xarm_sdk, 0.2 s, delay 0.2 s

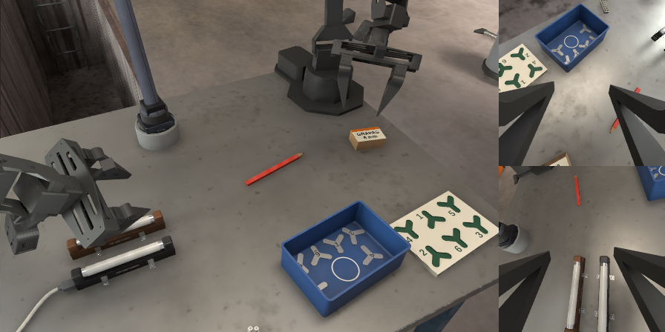R 313 -142 168, -24 68 -70, 96 4 -29, 66. L 354 274 200, 37 -48 -79, -74 -67 6, 57. Camera 740 -198 598, -62 38 -69, 52 85 0
right.set_servo_cartesian([312.8, -142.1, 167.6, -157.5, -40.9, 77.0])
right.set_gripper_position(850)
left.set_servo_cartesian([353.9, 274.2, 200.4, 176.0, -37.4, -45.6])
left.set_gripper_position(734)

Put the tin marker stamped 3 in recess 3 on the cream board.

right.set_servo_cartesian([312.9, -142.1, 167.6, -157.5, -40.8, 76.9])
left.set_servo_cartesian([398.8, 226.3, 178.5, 177.5, -27.1, -58.7])
left.set_gripper_position(659)
